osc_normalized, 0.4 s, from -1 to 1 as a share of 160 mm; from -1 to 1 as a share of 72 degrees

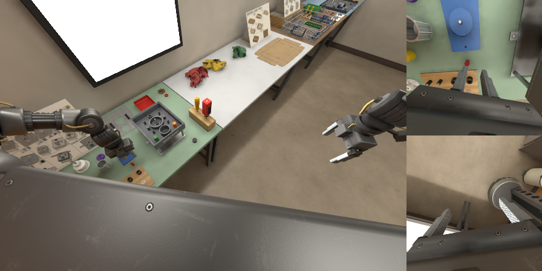R 419 -440 1128, 0 0 -100, -100 6 0, 110. L 339 443 915, 0 0 -100, 59 -81 0, 30. Base. Camera 117 10 1592, 51 7 -86, 15 -99 0

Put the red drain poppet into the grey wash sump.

[0.000, 0.000, 0.000, 0.000, 0.000, 0.000, -1.00, -0.108, 0.043, -0.212, 0.000, 0.000, 0.000, 0.45, 0.000, 0.000, 0.000]
